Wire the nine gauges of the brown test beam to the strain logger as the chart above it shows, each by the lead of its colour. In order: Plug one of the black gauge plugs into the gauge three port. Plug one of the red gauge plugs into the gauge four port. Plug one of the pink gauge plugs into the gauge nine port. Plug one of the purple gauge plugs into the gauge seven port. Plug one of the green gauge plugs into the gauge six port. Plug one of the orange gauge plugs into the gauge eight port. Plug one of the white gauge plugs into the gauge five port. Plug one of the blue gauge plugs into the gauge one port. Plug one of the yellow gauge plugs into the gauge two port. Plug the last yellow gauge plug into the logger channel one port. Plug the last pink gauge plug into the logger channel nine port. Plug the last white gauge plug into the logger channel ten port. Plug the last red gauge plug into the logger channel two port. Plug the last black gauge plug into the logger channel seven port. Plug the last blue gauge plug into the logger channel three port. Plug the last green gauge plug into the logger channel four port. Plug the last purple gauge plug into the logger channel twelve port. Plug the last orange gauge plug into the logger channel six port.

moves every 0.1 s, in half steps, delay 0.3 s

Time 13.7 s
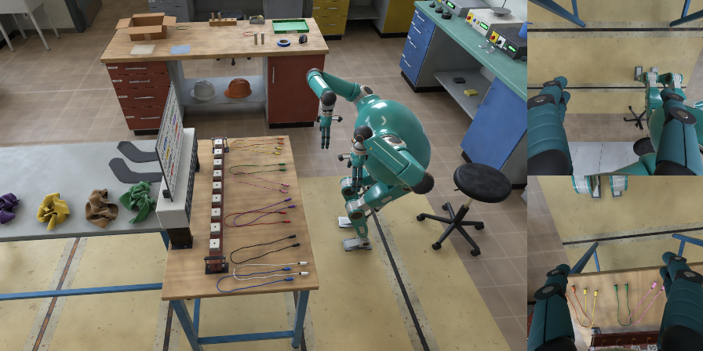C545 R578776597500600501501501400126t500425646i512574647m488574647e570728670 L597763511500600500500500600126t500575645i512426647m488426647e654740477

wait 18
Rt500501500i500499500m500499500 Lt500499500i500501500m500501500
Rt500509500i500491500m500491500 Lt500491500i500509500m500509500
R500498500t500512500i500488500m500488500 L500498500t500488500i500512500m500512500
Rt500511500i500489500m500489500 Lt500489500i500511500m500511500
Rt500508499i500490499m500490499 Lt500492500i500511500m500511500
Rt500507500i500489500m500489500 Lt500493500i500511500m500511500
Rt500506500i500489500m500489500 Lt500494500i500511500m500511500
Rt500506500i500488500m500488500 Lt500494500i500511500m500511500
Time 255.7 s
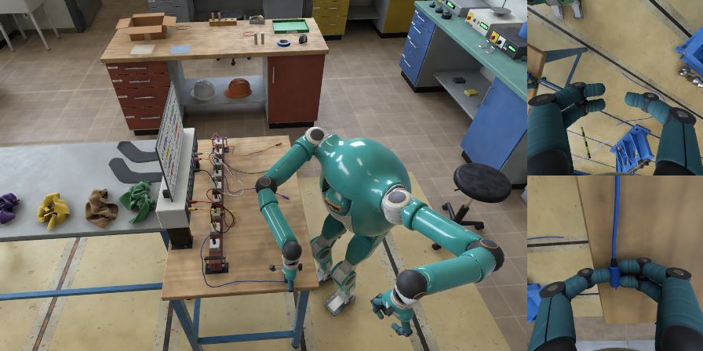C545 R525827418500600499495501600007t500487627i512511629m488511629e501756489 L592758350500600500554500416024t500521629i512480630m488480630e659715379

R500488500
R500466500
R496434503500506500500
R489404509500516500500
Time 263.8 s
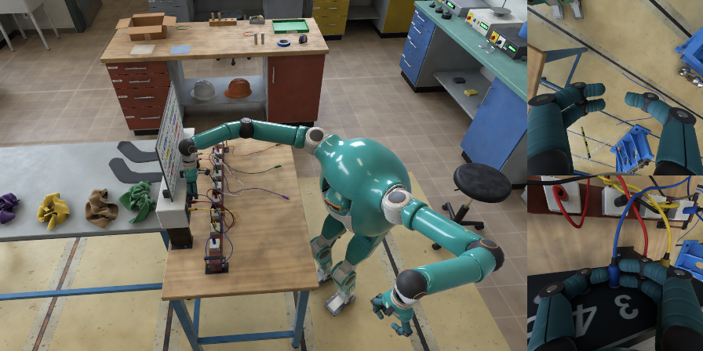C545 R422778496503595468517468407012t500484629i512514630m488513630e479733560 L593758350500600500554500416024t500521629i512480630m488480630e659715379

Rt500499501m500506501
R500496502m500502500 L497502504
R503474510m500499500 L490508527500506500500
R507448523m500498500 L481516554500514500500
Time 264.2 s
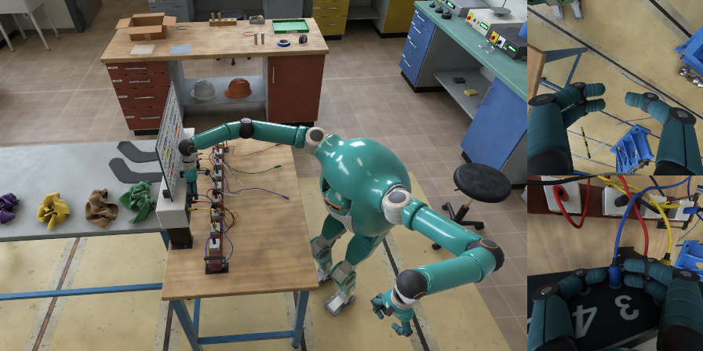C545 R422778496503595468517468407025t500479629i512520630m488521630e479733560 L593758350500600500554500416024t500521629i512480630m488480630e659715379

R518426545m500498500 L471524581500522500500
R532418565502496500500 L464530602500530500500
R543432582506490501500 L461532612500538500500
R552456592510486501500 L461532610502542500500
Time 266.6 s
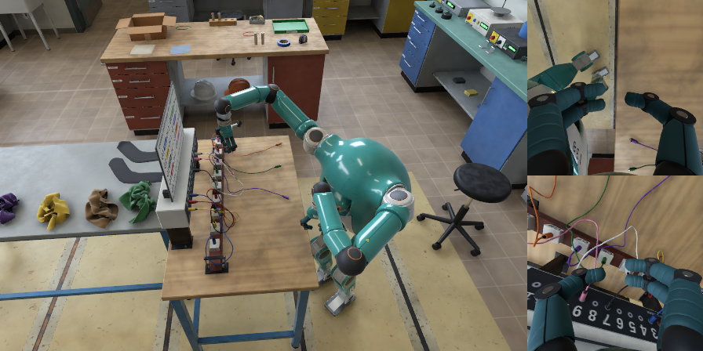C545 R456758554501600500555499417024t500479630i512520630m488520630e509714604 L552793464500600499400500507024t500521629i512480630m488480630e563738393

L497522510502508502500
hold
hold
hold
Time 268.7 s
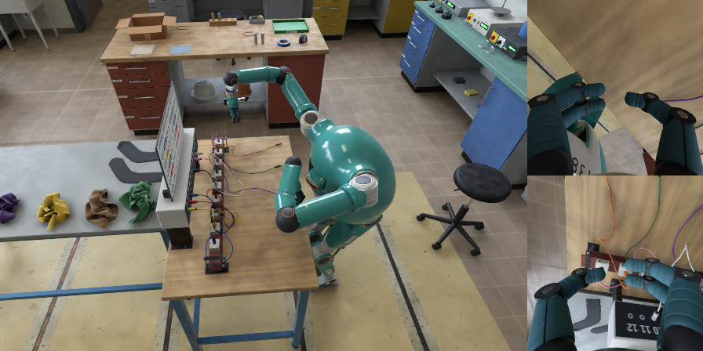C545 R463758622501600499528499404024t500479630i512520630m488520630e531714657 L528801515500600500417500556024t500521629i512480630m488480630e513743445

B499463447
B500464447
B500466449
B500467452
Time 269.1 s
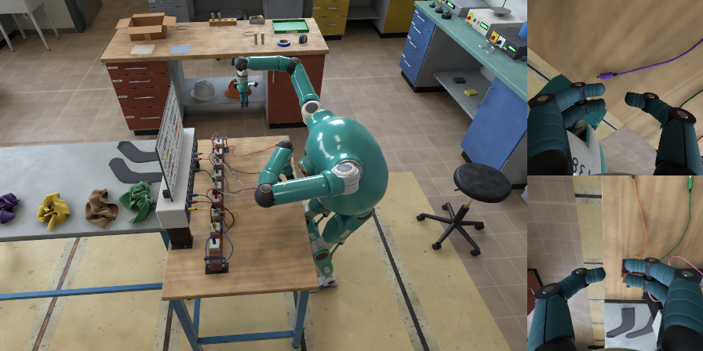C545 R476758659501600499512499401024t500479630i512520630m488520630e549714682 L522801543500600500428500569024t500521629i512480630m488480630e496743477

B500469455
B500472459
B500475463
B500478467
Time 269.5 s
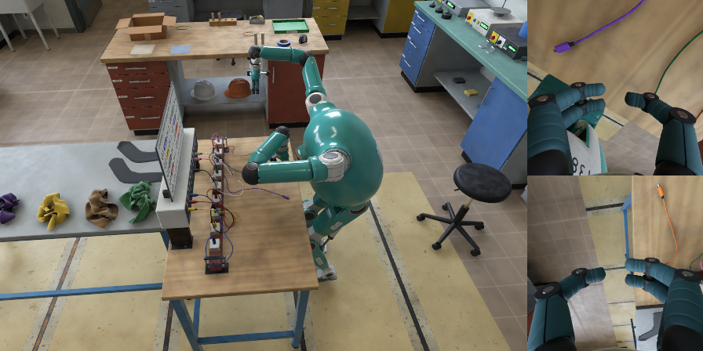C545 R493758690500600499496499400024t500479630i512520630m488520630e568714701 L521801568500600500440500580024t500521629i512480630m488480630e485743506

B501481472
B501484477
B500488483
B500492489
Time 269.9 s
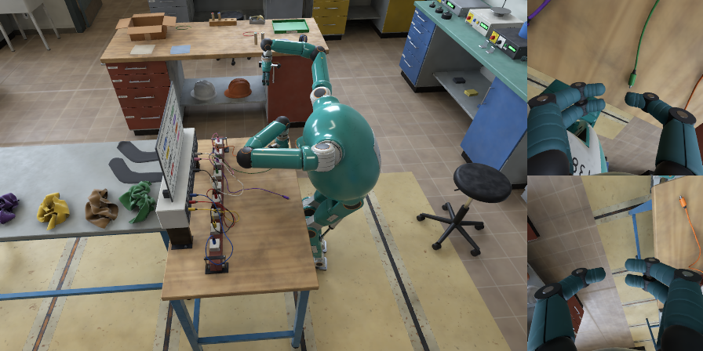C545 R509758710500600499485499401024t500479630i512520630m488520630e583714713 L522801586500600500449500586024t500521629i512480630m488480630e480743527

B500497495
L500500498
hold
hold
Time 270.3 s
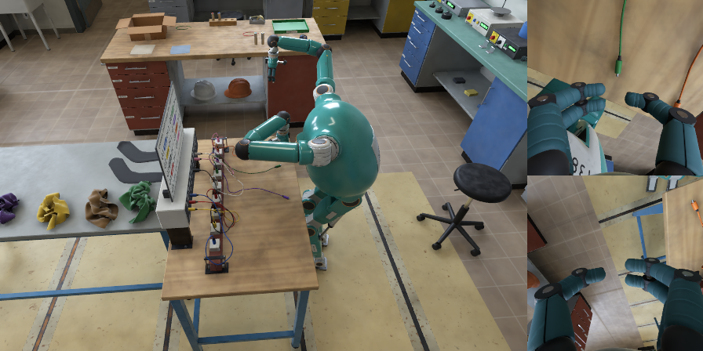C545 R516758718500600499481499402024t500479630i512520630m488520630e588714717 L523801594500600500453500588024t500521629i512480630m488480630e478743535

hold
L492516499
L484532496500502500500
L481546493500504500500
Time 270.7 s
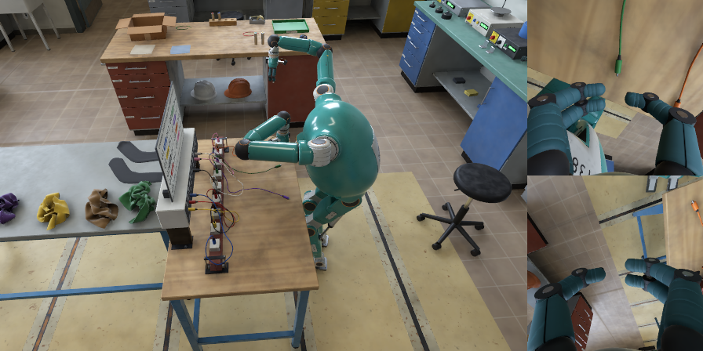C545 R515758718500600499481499402024t500479630i512520630m488520630e588714716 L523801593500600500453499588024t500521629i512480630m488480630e478743534

L478558495500504500500
L484562496500506500500
L490562497500506500500
L496550499
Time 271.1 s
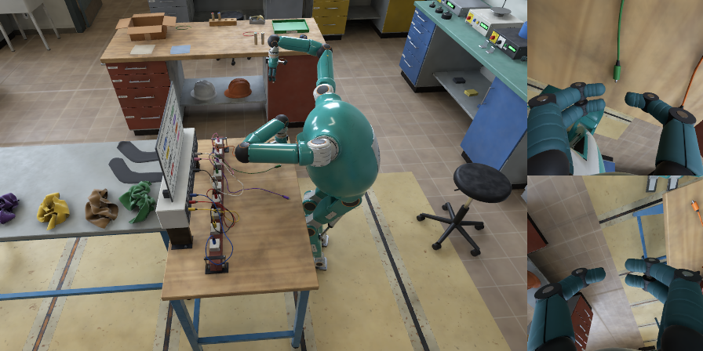C545 R515758718500600499481499402024t500479630i512520630m488520630e588714716 L520809593500600500454500589024t500521629i512480630m488480630e478749531

L500538500
L500528500
L500520500
L500516500
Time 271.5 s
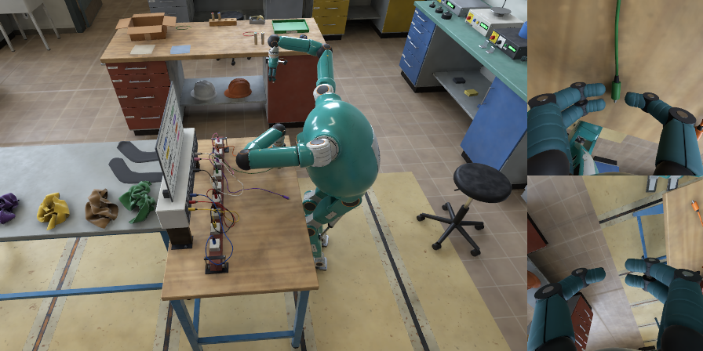C545 R515758718500600499481499402024t500479630i512520630m488520630e588714716 L518821592500600500457500590024t500521629i512480630m488480630e479756529

L500514500
hold
Li500500501m500500501
hold
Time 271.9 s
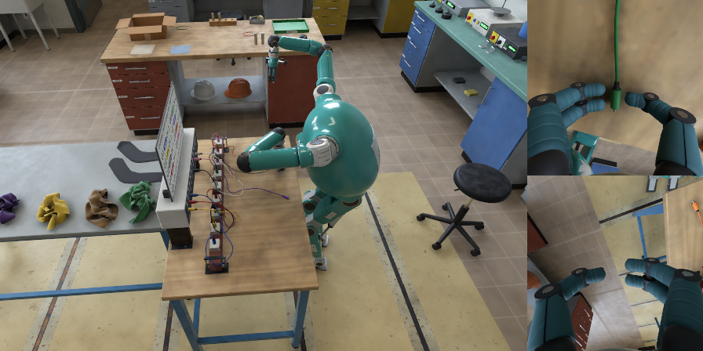C545 R515758718500600499481499402024t500479630i512520630m488520630e588714716 L518826592500600500457500590024t500521629i512480630m488480630e480758529

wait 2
Lt500496501i500504501m500504501
hold
Lt500496500i500505500m500505500
L500504500t500497500i500505500m500505500
Lt500497500i500505500m500505500
Li500505500m500504500
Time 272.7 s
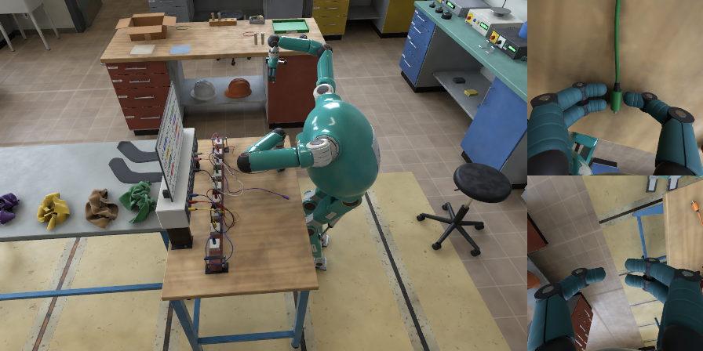C545 R515758718500600499481499402024t500479630i512520630m488520630e588714716 L518826592500600500457500590019t500518629i512482630m488483630e480758529

Lt500502500i500504500m500504500
Lt500498498i500502499m500502499
Lt500490494i500507496m500508496
Lt500482489i500512493m500512493
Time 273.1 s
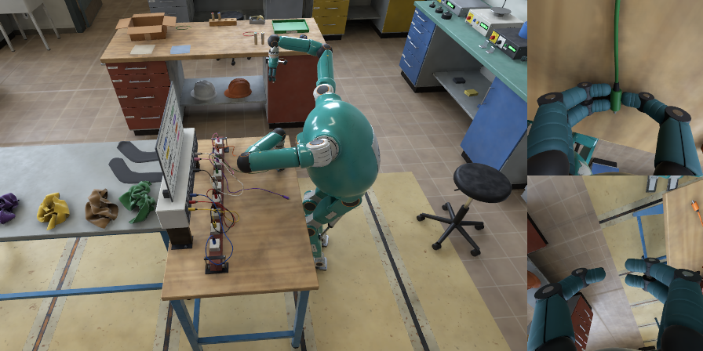C545 R515758718500600499481499402024t500479630i512520630m488520630e588714716 L518826592500600500457500590011t500516629i512487630m488487630e480758529

Lt500482488i500513492m500513492
Lt500482489i500515492m500515492
Li500516492
hold
